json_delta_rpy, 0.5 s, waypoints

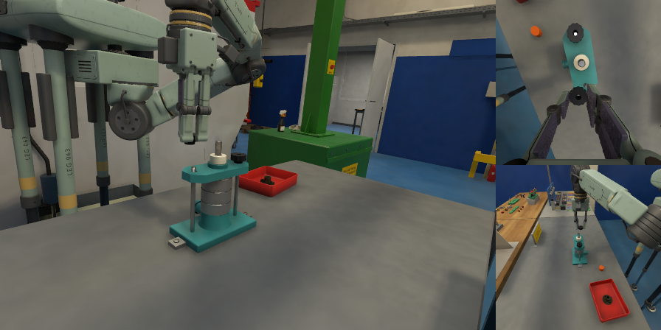R 596 -197 202, 0 0 -100, 89 -46 0, 29. Base. Camera 899 -559 273, -44 86 -27, 88 47 7

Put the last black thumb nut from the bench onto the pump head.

{"arm": {"position": {"x": 16.0, "y": -5.3, "z": -22.5}, "rotation": {"roll": -0.1, "pitch": 0.0, "yaw": 7.0}, "grip": 0.00}, "base": {"forward": -0.1, "left": 0.0, "turn_left": 0.0}}
